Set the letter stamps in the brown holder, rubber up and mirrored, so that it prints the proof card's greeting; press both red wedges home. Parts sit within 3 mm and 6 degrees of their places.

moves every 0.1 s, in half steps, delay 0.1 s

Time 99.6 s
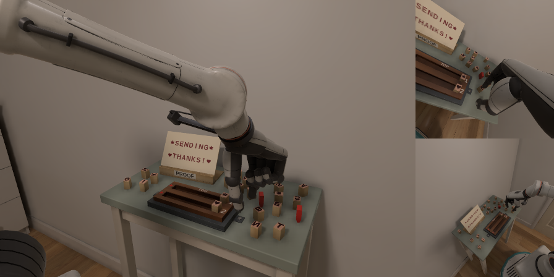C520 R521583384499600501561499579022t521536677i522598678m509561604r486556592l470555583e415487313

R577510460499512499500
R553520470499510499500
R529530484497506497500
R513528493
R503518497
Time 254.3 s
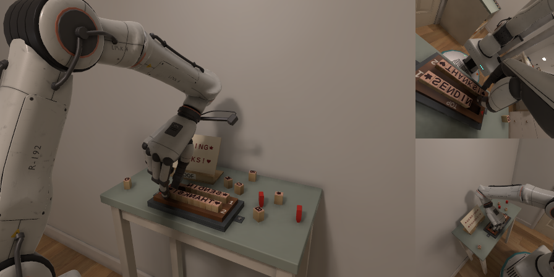C520 R470592411481598508448497415007t521545677i523583679m509564590r485561580l469560572e446496352

hold
hold
Rt501507498i501494498
R500500497t500501500i500499500
Rt500499500i500501500
Rt500498500i500501500
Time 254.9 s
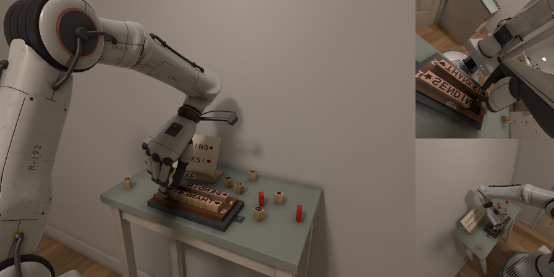C520 R470592411481598508448497415008t521545677i522584678m509565589r485561580l469560572e446496353

R500498497t501498500i500502500
R500496497t501497500i500502500
R499488499t501493500i499508499m500500503r500498503l500499502
R499476499t500499500i499503500m500498509r500499505l501497507
R497464500500498500500t500495500i499507500m500495509r501496507l501498505
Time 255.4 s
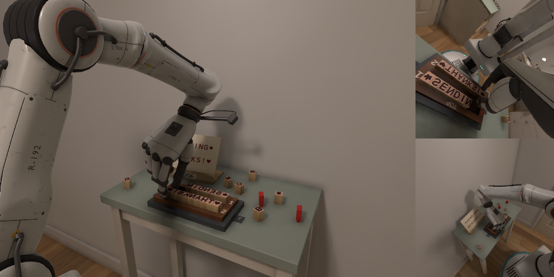C520 R470591411481598508448497415015t522540677i522588678m509565590r486560580l468559573e446496352

R493458504500496500500t500496500i500506500m499500507r500498508l501498508
R474470516498488496500t500497500m499502505r500499507
R454486531497480492500m499502505l501499505
R432496546495470490500m500500503r500500503
R417498556497464489500m500500502
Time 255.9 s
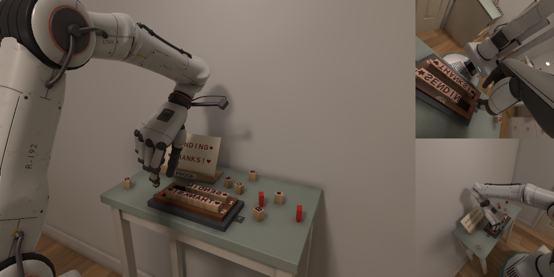C520 R463583416485599504459498409023t522536677i522598678m509563602r486557592l470556584e441496355

R410500560500462486500m500499502
R410500558500462486500r500500501
R417500553501464487500m500499502
R426506549503468489500m500500501
R449520534501478493500
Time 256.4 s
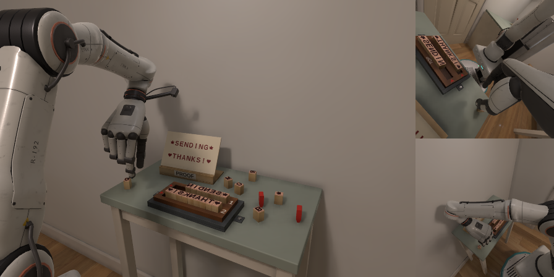C520 R440584432497600499493499400022t522536677i522598678m509561605r486557594l470555584e429500366

R472530518503488497500
R489526506
R499516499
R503506497501500501500
hold
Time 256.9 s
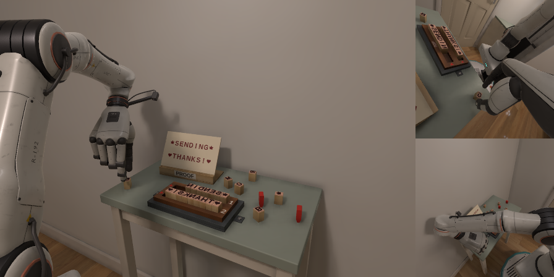C520 R434590435500600500501500400023t522536677i522598678m509561605r486557594l470556584e427502368

hold
hold
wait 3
R501500499
hold
hold
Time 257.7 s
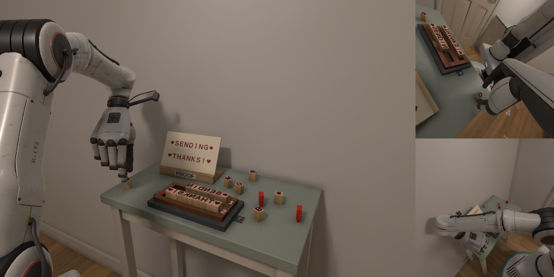C520 R434590435500600500501500400023t522536677i522598678m509561605r486557594l470556584e427502368

hold
R500500497t500502499i500497499
R497504497t500504499i500496499m500500497r500500497l500500498
R496506499t499500500i499500500m500501500r499500500l500500501
R499508499t500502500i500498500m500500499r500500499l501500499
R500508497m500500497r500501497l501501497
R500508497m500500496r500500496
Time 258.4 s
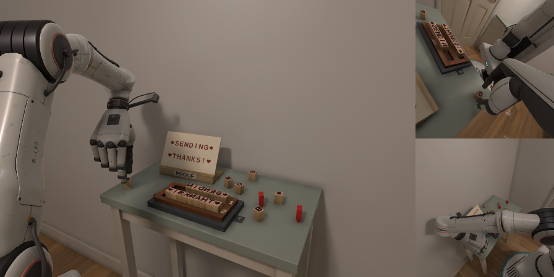C520 R434592436500600500501500400019t521539676i522595678m509562604r486557593l470556583e427502369

R500506497t500500501i499500500m500500503r500500502l500500502
R500506497t500501500i500499500m500500504r500500503l500499503
R501508499t500502500i500498500m499500500r500501500l501500500
R501508499t500504500i500497500m500500501r500500501l500500501
R501506499t500509500i500492500m500500502
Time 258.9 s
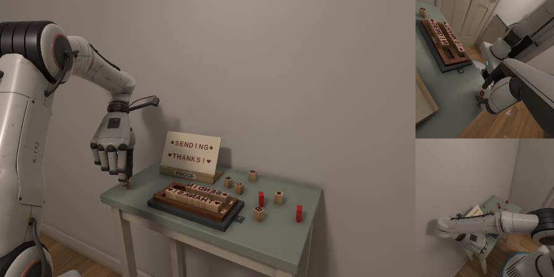C520 R434594435500600500501500400016t522540676i522593678m509562604r486557592l470556583e427503369

R500506497t499510500i500490500
R499506499t500501500i500499500
Rt500502499i500499499m500500497r500500497l501500498
Rm500500495r500500496l501501496
Rt500505499i500496499r500500496
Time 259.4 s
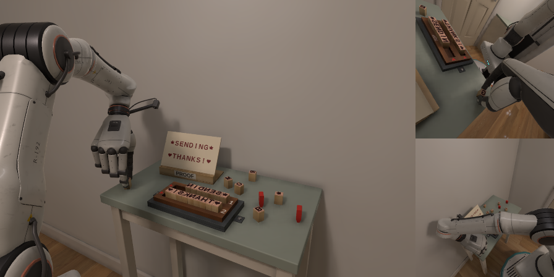C520 R434596436500600500501500400007t521546677i522588678m509562605r486557593l469556584e427503370

Rm500500496r500501496l500501497
R501492496t501507499i501493499m500500496r500501497l500500497
R501480496t501511497i501489497m500500496r500501496l500501497
R506466497500492500500t501511497m500500496r500501496l501501497
R514452494503478500500t501511497m500500496r500501496l501501497
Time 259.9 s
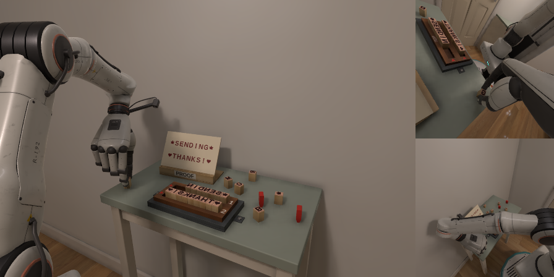C520 R434594435500600500502500400005t521548676i522586678m509562597r486558586l469557577e427502368

R524458489503462500500m500500496r499501496l500501497
R532476486503446500500m500500496l500501497
R538492483503436500500m500501496r499501497
R541496483503432500500
R541498483503432500500m500501498r500502498l500500499
